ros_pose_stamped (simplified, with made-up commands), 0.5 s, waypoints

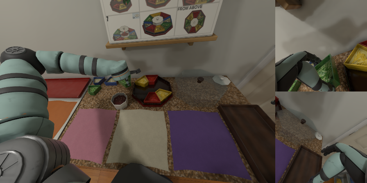R 480 -270 975, 0 0 -100, 100 0 0, 81, tips 13 -10 103, 18 89 104, 3 89 105. L 543 324 890, 18 -1 -98, -64 -76 -10, 64, tips 13 -2 105, 18 -78 106, 3 -78 105. Base. Head 26 36. Camera 199 38 1264, 57 35 -74, 42 -90 -11
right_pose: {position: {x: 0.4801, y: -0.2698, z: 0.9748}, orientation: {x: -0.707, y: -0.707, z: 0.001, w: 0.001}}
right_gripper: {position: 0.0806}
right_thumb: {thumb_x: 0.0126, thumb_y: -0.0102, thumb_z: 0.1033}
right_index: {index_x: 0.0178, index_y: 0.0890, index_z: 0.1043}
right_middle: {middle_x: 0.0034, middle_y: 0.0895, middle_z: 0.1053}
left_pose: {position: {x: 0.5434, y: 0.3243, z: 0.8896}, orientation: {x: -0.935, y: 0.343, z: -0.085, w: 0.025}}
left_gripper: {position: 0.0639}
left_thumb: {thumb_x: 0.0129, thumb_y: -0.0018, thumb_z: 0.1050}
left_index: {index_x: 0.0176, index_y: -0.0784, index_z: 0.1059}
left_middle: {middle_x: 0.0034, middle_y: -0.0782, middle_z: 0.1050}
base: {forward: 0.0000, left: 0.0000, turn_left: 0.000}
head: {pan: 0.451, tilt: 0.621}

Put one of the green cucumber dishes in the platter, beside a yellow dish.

right_pose: {position: {x: 0.4796, y: -0.2700, z: 0.9750}, orientation: {x: -0.707, y: -0.707, z: 0.000, w: 0.001}}
left_pose: {position: {x: 0.5460, y: 0.2895, z: 0.8886}, orientation: {x: -0.980, y: 0.176, z: -0.079, w: 0.037}}
left_gripper: {position: 0.0493}
left_thumb: {thumb_x: 0.0123, thumb_y: -0.0138, thumb_z: 0.1051}
left_index: {index_x: 0.0170, index_y: -0.0732, index_z: 0.1068}
left_middle: {middle_x: 0.0040, middle_y: -0.0731, middle_z: 0.1046}
